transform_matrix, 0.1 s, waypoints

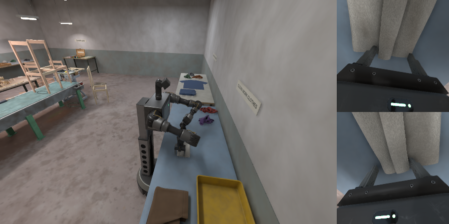R 319 -138 20, 3 1 -100, 100 2 3, 86. L 315 128 20, 3 0 -100, -100 -2 -3, 85. Base. Camera 416 -1231 1180, -18 84 -50, 98 22 2
right matrix: -0.016 1.000 0.027 0.319 1.000 0.016 0.006 -0.138 0.006 0.027 -1.000 0.020; gripper: 0.086
left matrix: 0.021 -0.999 0.027 0.315 -1.000 -0.021 0.001 0.128 0.000 -0.027 -1.000 0.020; gripper: 0.085
base: 0.000 0.000 0.000

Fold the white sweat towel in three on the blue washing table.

right matrix: -0.019 0.999 0.034 0.320 1.000 0.019 0.002 -0.138 0.001 0.034 -0.999 0.020
left matrix: 0.016 -1.000 0.022 0.316 -1.000 -0.016 -0.002 0.128 0.002 -0.022 -1.000 0.020; gripper: 0.086
base: -0.001 0.000 0.000
